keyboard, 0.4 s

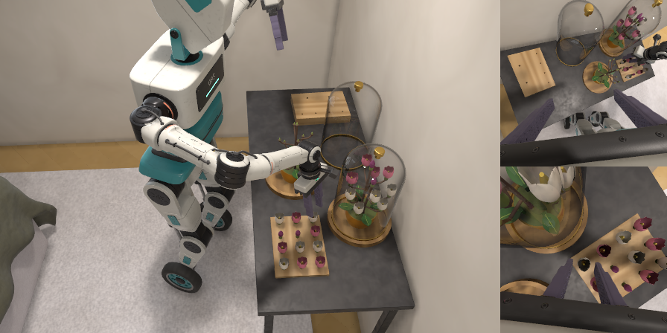R 207 1243 889, 16 98 -14, -64 -1 -77, 46. L 104 894 1382, 21 90 -37, -18 -34 -93, 128. Base. Camera 1336, -1 75 66, 100 1 0

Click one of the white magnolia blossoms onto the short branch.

R> f4 s1 L> a1 r2 w3 q1
